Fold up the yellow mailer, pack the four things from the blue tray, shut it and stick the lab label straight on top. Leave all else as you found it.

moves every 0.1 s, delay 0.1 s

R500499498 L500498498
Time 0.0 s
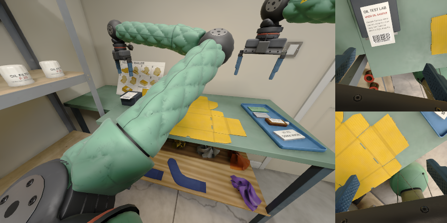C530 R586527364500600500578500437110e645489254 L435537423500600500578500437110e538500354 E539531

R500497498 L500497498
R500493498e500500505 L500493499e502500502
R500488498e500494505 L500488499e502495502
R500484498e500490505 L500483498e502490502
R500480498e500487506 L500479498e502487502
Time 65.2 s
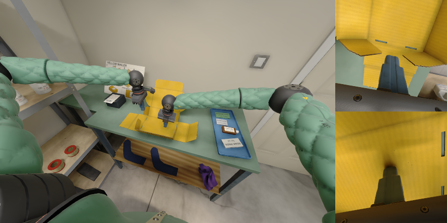C541 R495647377488599504596512474000e616559332 L458619388505600499472500404001e344532339 E517541

L500499499500500500540
L501499499500500500540
L501499499500500500540
L501499499500500500528
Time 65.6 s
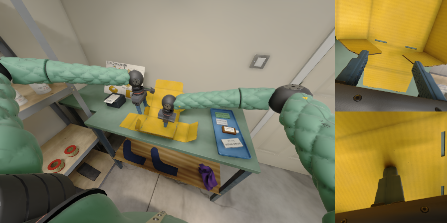C541 R495647377488599504596512474000e616559332 L458619388505600498472500404081e344532339 E517541

hold
hold
L499503505495500502500
L496512516486500504500
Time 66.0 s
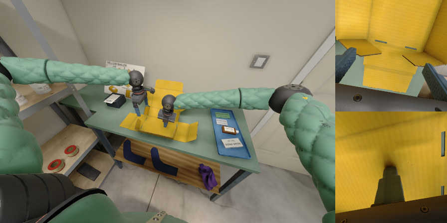C541 R495647377488599504596512474000e616559332 L458619388505600498472500404109e344532339 E517541

L496515514485500504500
L496510497492500503500
L495504483497500501500
L494505478e494503495
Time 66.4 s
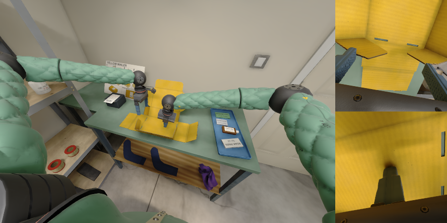C541 R495647376488599503596512474000e615559332 L456624392500598481473482405109e350533344 E517541

L495510481504500499500
L497516489514500497500
L498516494515500496500
L499512496507500498500
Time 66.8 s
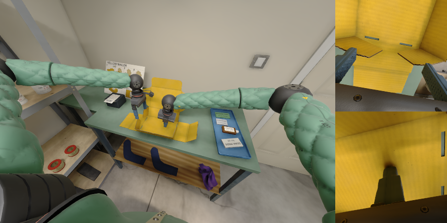C541 R495647377488599504596512474000e615559333 L455626387503600493472494404108e344535339 E517541

hold
hold
hold
L507512495500497500460
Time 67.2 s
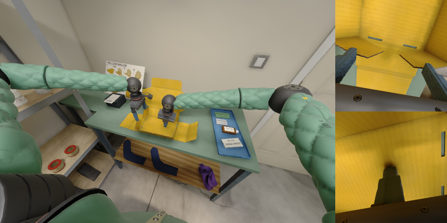C541 R495647377488599504596512474000e616559333 L454627386505600499472501404107e342536337 E517541

L514515492501495500460
L517519490501494500460e515501516
L516521491501494499466
L513516493501495499500
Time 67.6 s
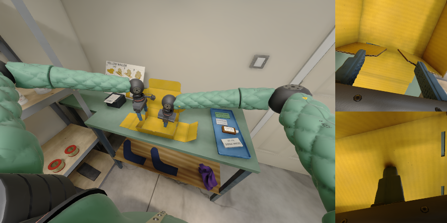C541 R495647378488599504596512474000e615559333 L459629385505600500478501402069e345535341 E517541

R502505498 L508512494501496500500
R504484496500500500500 L504510496
R508460494
R510444493500500501500
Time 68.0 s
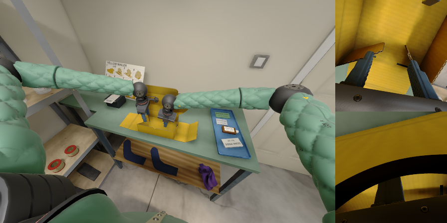C541 R495645377488599503596512474000e616558332 L463631382506600501484502401057e348535343 E517541

R514445491500500502500
R529463488501500503500
R545479485501500505500
R553492483501500506500e553504464
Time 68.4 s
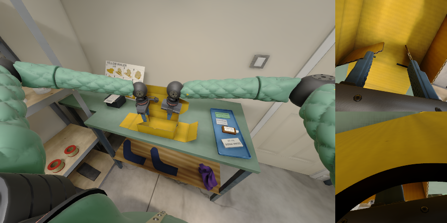C541 R503623373485599505595515474000e628547326 L464631382506600501484502401057e348535343 E517541

R554498483501500505500e550505462
R553500482501500505500e549509458 L499508499
R552502483501500505500e548510456 Le505503505
R553509483501500505500e545514452
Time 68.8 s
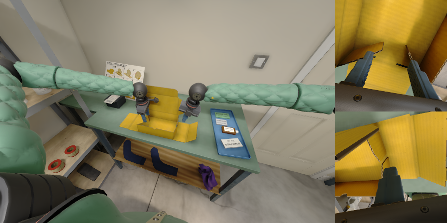C541 R526621366477597507594524474000e651548308 L463631382506600501483502401057e347536343 E517541

R552514485501500505500e542514451
R550522485501500505500e536519452
R545521487501500504500e530516456
R528513492
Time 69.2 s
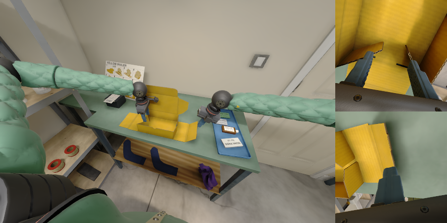C541 R549628359469595509591532475000e669554286 L463631383506600501483502401057e347535343 E517541

R509505497500500501500
R499500500
hold
hold
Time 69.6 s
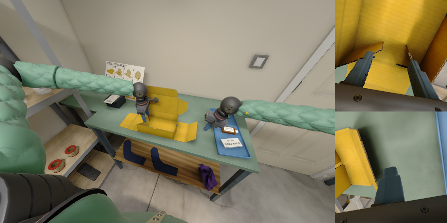C541 R556632357467594509590534475000e674557279 L463632383506600501483502401057e347535343 E517541

hold
R488522503504500513500
R476543506507500526500e504543486
R470537507506500524500
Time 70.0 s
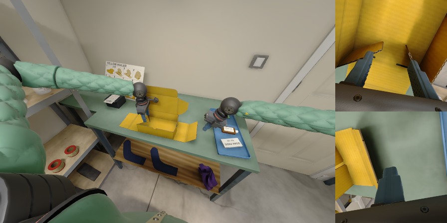C541 R554635358460591511588542476000e675561278 L463632383506600501483502401057e347535343 E517541

R466515510504500514500
R467506508502500506500
R474501506
R483493503501501501500
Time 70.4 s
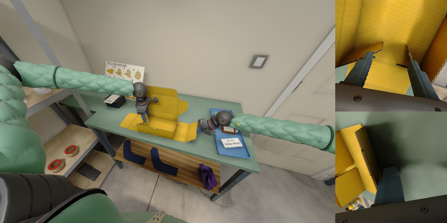C541 R540646362440578516575562479000e671573280 L463632383505600501483502401058e347535343 E517541

R490486501501501502500
R491479501501500500500
R488476502499499497500
R484475503498500492500e485478527
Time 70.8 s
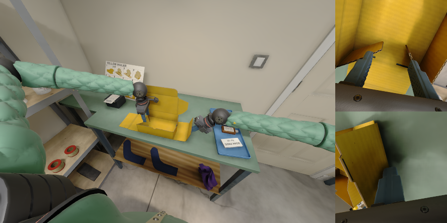C541 R534641363439577517575563479000e669572284 L463632383505600501483502401058e347535343 E517541

R481476504497500487500e478471536
R477478505496500484500e469467544
R475481506495500481500e461464549
R473485506495500480500e451466552
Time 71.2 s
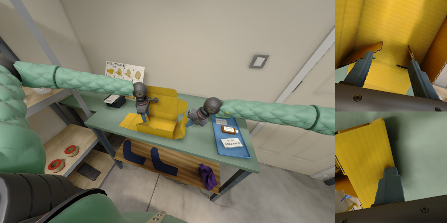C541 R527631365454588513584548476000e660560298 L463632383506600502483503401059e347535343 E517541

R471487507495500479500
R481492503496500486500
R493495500
R502498498500500499500
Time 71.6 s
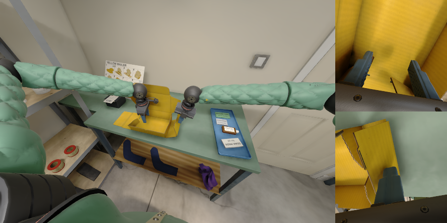C541 R518626367479598506594522474000e643546315 L463634382506600502484503401059e348536342 E517541

hold
hold
hold
hold
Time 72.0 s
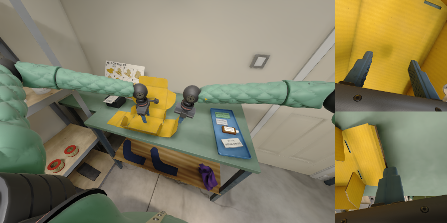C541 R517626367480598506594521474000e642545316 L463633382505600502483502401059e347535343 E517541

hold
hold
R524492492 L487507503500503502500
R545486486500500501500 L473516507500507504500e489520492
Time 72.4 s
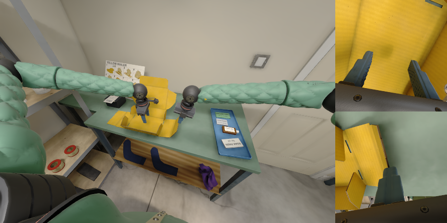C541 R517626367480598506594521474000e642545315 L463634382505600501484502401059e348535342 E517541

R547490486501500503500e536500466 L471521507499507504500
R539497488501500504500 L474523506499506503500
R534501491501500504500 L485517504
R533503491501500503500 L495512501
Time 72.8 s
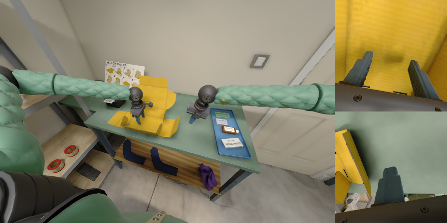C541 R535623362477597507593524474000e658544301 L451643386501600500474500403059e342542338 E517541

R532503491501499503500 L500508500
R533503491501499504500e524508469 L502507499
R533503490501500504500e522507469 L511503496
R531505491501500504500e517508471 L520503493e519502519
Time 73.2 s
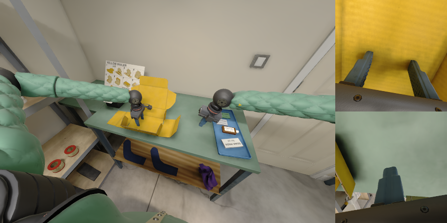C541 R550625359471595508592530475000e669548286 L450647386500600500473500404058e343543339 E517541

R526514493e513513478 L524503492e521504520
R520520495500500501500e508515486 L524503492e520503519
R511514498 L525503492500500500500
R498496499 L500499500
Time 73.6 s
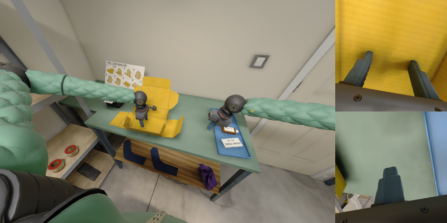C541 R561630356467594509591534476000e676552275 L458647384500600500473500404059e348542345 E517541

hold
hold
hold
L500499499
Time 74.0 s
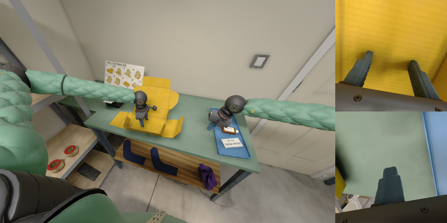C541 R560630356467594509591534475000e676551275 L458647384500600500473500404059e348542344 E517541

R499500500
R483506505501500504500 L500500499
R464513511502499508500 L500502499
R456518514502499510500e481524529 L500505499
